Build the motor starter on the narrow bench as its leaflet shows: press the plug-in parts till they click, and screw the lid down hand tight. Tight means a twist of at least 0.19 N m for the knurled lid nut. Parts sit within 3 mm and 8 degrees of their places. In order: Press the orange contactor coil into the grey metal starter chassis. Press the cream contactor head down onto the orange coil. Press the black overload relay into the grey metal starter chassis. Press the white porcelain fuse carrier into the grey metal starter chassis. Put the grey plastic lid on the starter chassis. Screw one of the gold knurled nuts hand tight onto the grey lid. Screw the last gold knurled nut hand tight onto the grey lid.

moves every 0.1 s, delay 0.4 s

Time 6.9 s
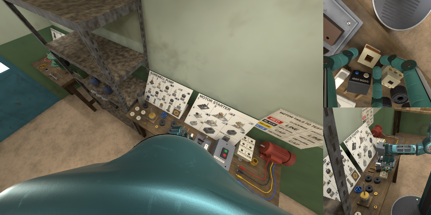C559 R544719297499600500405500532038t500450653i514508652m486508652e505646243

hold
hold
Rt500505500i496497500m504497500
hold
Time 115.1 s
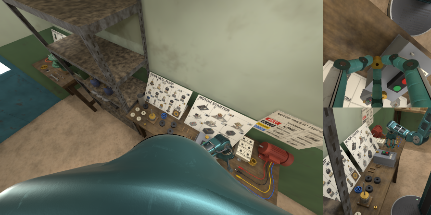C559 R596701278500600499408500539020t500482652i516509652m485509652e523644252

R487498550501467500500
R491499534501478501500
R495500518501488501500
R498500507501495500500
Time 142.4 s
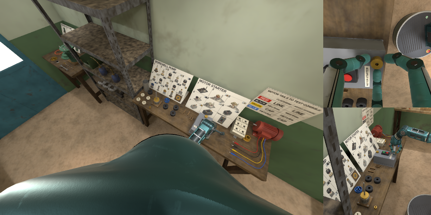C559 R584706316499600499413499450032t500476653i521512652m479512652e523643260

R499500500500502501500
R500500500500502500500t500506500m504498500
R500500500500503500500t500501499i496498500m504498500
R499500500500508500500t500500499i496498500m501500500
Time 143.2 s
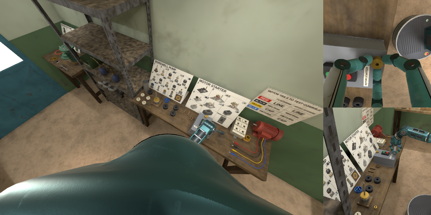C559 R584706315499600500416499446023t500480653i517510652m483510653e522643260

R500500501499555500500t500511496i490494495m512493494
R500500501500559500500t500512495i490494495m513492493
R500499500500559501500i489493494m513492493
R500499500500559501500m513492493
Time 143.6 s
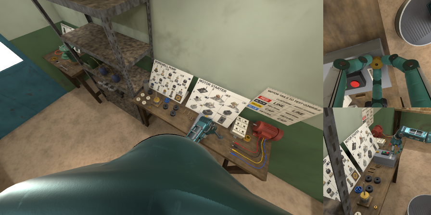C559 R584706316499600500402499482021t500480653i516509652m484509653e523642263

R500499500501559501500m513492493
R500499500501559501500
R500499499502559502500
R500499499502558501500
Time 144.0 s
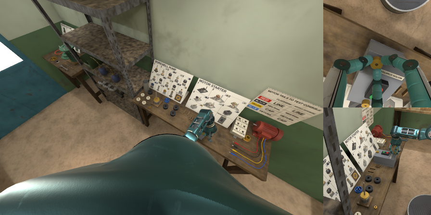C559 R584706316499600501429498570020t500481653i515509651m484509652e530636275

R499499499501559500500
R499499499501559500500
R499498499500559500500
R499499500500558501500i489493494m513491493
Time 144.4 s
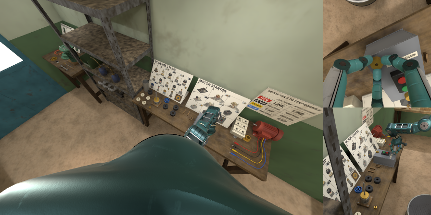C559 R584706316500600504498496600020t500481652i515509651m484509652e542626284

R500499500500558501500i489493494m513491493
R500499500500559501500i489493494m513491493
R500499500500559502500i489493494m513491493
R500500499501559502500i489493494m513491493
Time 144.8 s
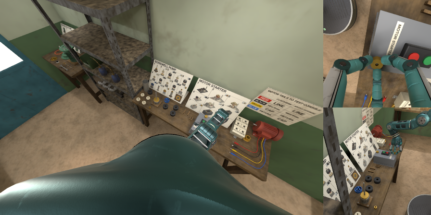C559 R584706315504600502583495556020t500482652i515509652m484509652e550620284

R499500499502559501500i489493494m513491493
R499500499502559500500i489493494m513491493
R499500500501559500500i489493494m513491493
R499500500501560499500i489493494m512491493
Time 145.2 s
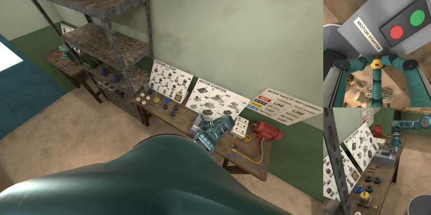C559 R584706315502600498596498473020t500481652i515509652m484509652e550625277

R499500500501560499500i489493494m512491493
R499500500500557499500i489493494m512491493
R499500500500554498500i489493494m512491493
R499500500500548498500i489493494m512491493
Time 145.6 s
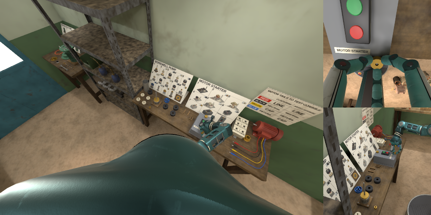C559 R584706316498600499541499409019t500481652i515509652m485509652e539636266

R499499500500536498500i489493494m512491493
R500499501500524498500i489493494m512491493
Ri489493494m512491493
R500499501500503498500i489493494m512491493
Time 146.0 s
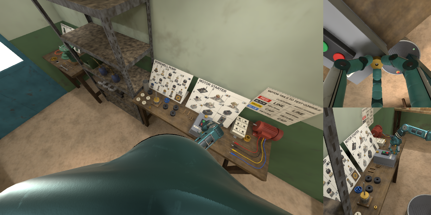C559 R584706315498600500460499408019t500481652i515509652m485509652e527642260

Ri489493494m512491493
Ri489492494m512491493
R500499501499498499500t500507497i493495497m507494496
R500499501500494499500t500501500i499499500m501499500
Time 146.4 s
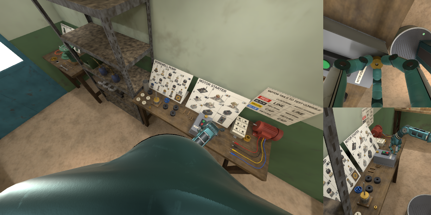C559 R584706316498600501435499424020t500481653i515509652m485509652e523643259

R500498500500485499500t500499500i501500500m499500500
R500499500500469499500t500498500i501501500m499501500
R500500500500456499500t500499499i501501499m498501499
R501499500500448500500t500498499i502501499m497502499
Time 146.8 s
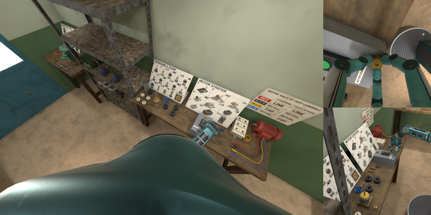C559 R584706316499600500435499424020t500481653i516509652m485509652e523643259

R501499500501443500500t500497499i503502499m497502500
R502499501501441500500
R501499501500441500500t500499500i501501500m498501500
R501499501499441500500i500500501
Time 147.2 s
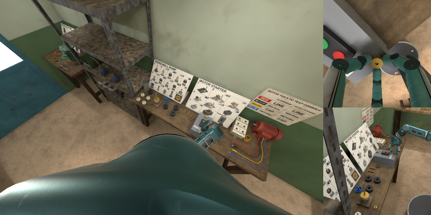C559 R584706315499600499481499402025t500478653i518511652m483510652e527642259

R500499500499441499500i500500501m498501501
R500499500499441498500m499501501
R500499500499441498500
R500499500499441498500
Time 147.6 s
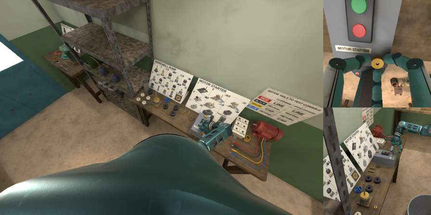C559 R584706316501600499563499422031t500476652i520512651m480511652e539636265

R500499500500441498500
R500500500500441499500
R500500500500440500500
R500499501500441500500
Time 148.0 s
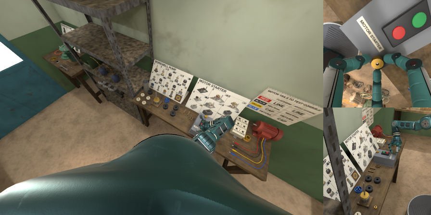C559 R584706315504600501600496499032t500476652i521512652m479512653e549626276

R500500500499441499500
R500501500498441499500
R500501501498441499500
R500500501498441499500
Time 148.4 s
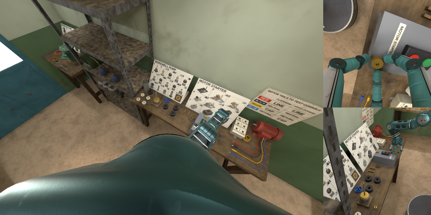C559 R584706315502600505564495577032t500476652i521512652m479512653e550620285

R500500500498441499500
R500501500499441498500
R500501500500440498500
R499500500501441499500
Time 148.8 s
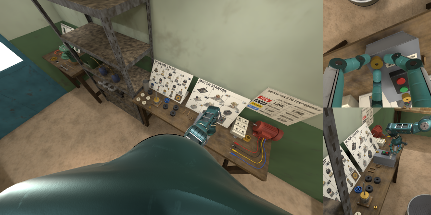C559 R584706315498600503481497598032t500476652i521512652m479512653e542626284

R499500500501441499500
R500500500501444499500
R500500500502447499500
R501501501502454500500
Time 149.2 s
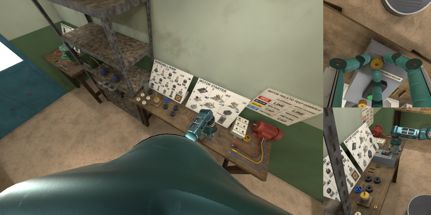C559 R584706315498600500412499547032t500476652i521512652m479512653e530636275

R501501500502463500500
R501501500501476500500
R500501500501489499500
hold
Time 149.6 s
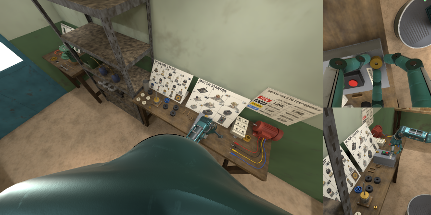C559 R584706315499600499405499468032t500476652i521512652m479512653e523642263

hold
Rm501499500
R500500499500501501500t500504500i496498500m505497500
R500500499499502501500
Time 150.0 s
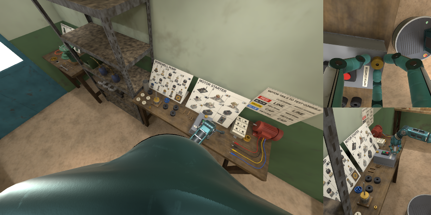C559 R584706316500600500419500442032t500476652i521512652m479512653e522643260

R500500500499503500500t500504500i496498500m505497500
R500500500500504500500t500504500i496498500m505497500
R500500500500507500500t500499500i496498500m501500499
R500500500500514500500t500504498i494497497m507496496
R500501500500529500500t500515493i482490489m520489488
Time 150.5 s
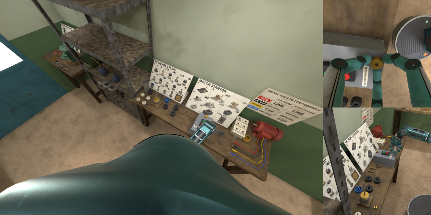C559 R584706315499600500418499443025t500479652i518511652m482510653e523643260

R500500501499542500500t500523488i475485482m528484481
R500500501499551500500
R501500500499556499500t500524487i474485481m529483479
R501500500499557500500t500526485i471483478m531481476
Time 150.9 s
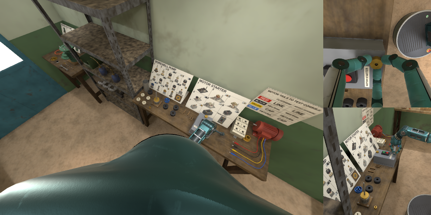C559 R584706315499600500411499454022t500479652i516509653m484509653e523643261

R501499500500557500500i471483477m532481475
R501499499500558501500
R501499499501558502500
R501499499501557501500
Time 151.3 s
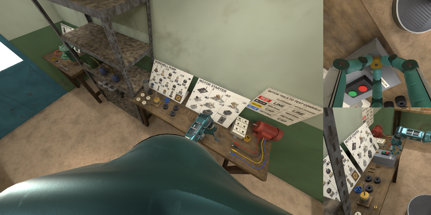C559 R584706315499600500403499524018t500481652i514508651m485508652e526639269

R500499498502558501500
R500499498502558501500
R500499498502558501500
R499499499502558501500
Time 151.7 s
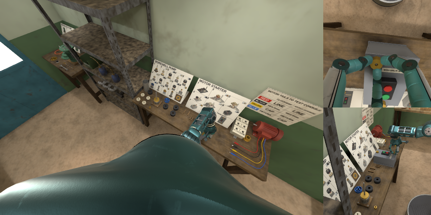C559 R584706315499600502454498589018t500481651i514508651m485508652e536631281

R499498499501558500500
R499498499501554501500
R499498499501548501500
R499499500501541501500
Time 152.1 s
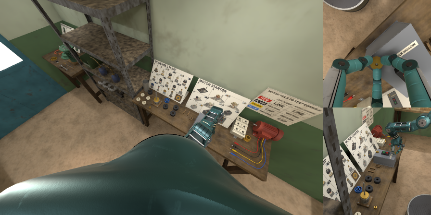C559 R584706315502600504537496593018t500481651i514508651m485508652e547621286

R499499500501536501500
R500499501501532501500t500523487i468481476m532481475
R500499501501528501500
R500499501502519501500
